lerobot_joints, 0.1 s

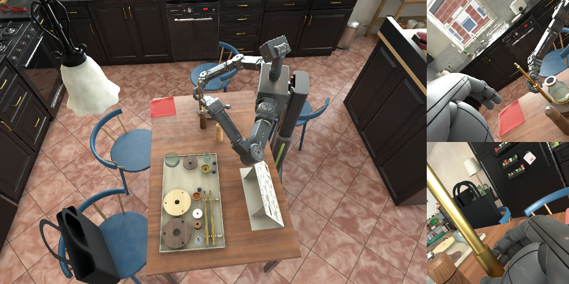R joints 57 40 -83 57 -12 60 143, 541 -131 153, -46 84 -29, 86 50 6, 20, tips 13 22 104, 18 55 105, 3 55 105, -11 53 102, -24 53 92. L joints 91 86 -54 119 127 -72 -19, 384 259 486, 13 -22 -97, -48 84 -26, 67, tips 13 1 105, 20 -79 105, 6 -79 105, -9 -34 55, -18 -33 50. Torso joints 756. Base. Camera 170 1207 1516, 11 -57 -81, -98 -19 0
{"right_j1.pos": 57.1, "right_j2.pos": 40.2, "right_j3.pos": -83.3, "right_j4.pos": 57.4, "right_j5.pos": -12.4, "right_j6.pos": 60.4, "right_j7.pos": 143.4, "right_grip.pos": 25, "right_thumb_x.pos": 12.9, "right_thumb_y.pos": 22.5, "right_thumb_z.pos": 104.2, "right_index_x.pos": 17.8, "right_index_y.pos": 55.3, "right_index_z.pos": 105.1, "right_middle_x.pos": 3.4, "right_middle_y.pos": 55.4, "right_middle_z.pos": 105.5, "right_ring_x.pos": -10.7, "right_ring_y.pos": 53.1, "right_ring_z.pos": 102.5, "right_little_x.pos": -23.5, "right_little_y.pos": 52.8, "right_little_z.pos": 92.0, "left_j1.pos": 90.8, "left_j2.pos": 86.2, "left_j3.pos": -54.2, "left_j4.pos": 118.9, "left_j5.pos": 127.4, "left_j6.pos": -72.3, "left_j7.pos": -19.3, "left_grip.pos": 83, "left_thumb_x.pos": 12.7, "left_thumb_y.pos": 0.8, "left_thumb_z.pos": 104.5, "left_index_x.pos": 19.5, "left_index_y.pos": -78.7, "left_index_z.pos": 105.3, "left_middle_x.pos": 5.8, "left_middle_y.pos": -79.3, "left_middle_z.pos": 104.8, "left_ring_x.pos": -8.7, "left_ring_y.pos": -34.2, "left_ring_z.pos": 55.1, "left_little_x.pos": -18.2, "left_little_y.pos": -33.0, "left_little_z.pos": 49.7, "t1.pos": 755.6, "forward.pos": 0.0, "left.pos": 0.0, "turn_left.pos": 0.0}

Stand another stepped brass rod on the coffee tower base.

{"right_j1.pos": 57.1, "right_j2.pos": 40.2, "right_j3.pos": -83.2, "right_j4.pos": 57.3, "right_j5.pos": -12.4, "right_j6.pos": 60.4, "right_j7.pos": 143.4, "right_grip.pos": 33, "right_thumb_x.pos": 13.0, "right_thumb_y.pos": 19.3, "right_thumb_z.pos": 104.2, "right_index_x.pos": 17.8, "right_index_y.pos": 58.8, "right_index_z.pos": 105.0, "right_middle_x.pos": 3.4, "right_middle_y.pos": 58.9, "right_middle_z.pos": 105.4, "right_ring_x.pos": -10.6, "right_ring_y.pos": 59.6, "right_ring_z.pos": 102.5, "right_little_x.pos": -23.5, "right_little_y.pos": 60.4, "right_little_z.pos": 92.0, "left_j1.pos": 90.8, "left_j2.pos": 86.2, "left_j3.pos": -54.2, "left_j4.pos": 118.9, "left_j5.pos": 127.4, "left_j6.pos": -72.3, "left_j7.pos": -19.3, "left_grip.pos": 83, "left_thumb_x.pos": 12.7, "left_thumb_y.pos": 1.0, "left_thumb_z.pos": 104.5, "left_index_x.pos": 19.4, "left_index_y.pos": -78.6, "left_index_z.pos": 105.3, "left_middle_x.pos": 5.8, "left_middle_y.pos": -79.4, "left_middle_z.pos": 104.9, "left_ring_x.pos": -8.7, "left_ring_y.pos": -34.2, "left_ring_z.pos": 55.2, "left_little_x.pos": -18.1, "left_little_y.pos": -33.1, "left_little_z.pos": 49.6, "t1.pos": 755.6, "forward.pos": -0.1, "left.pos": 0.1, "turn_left.pos": 0.0}
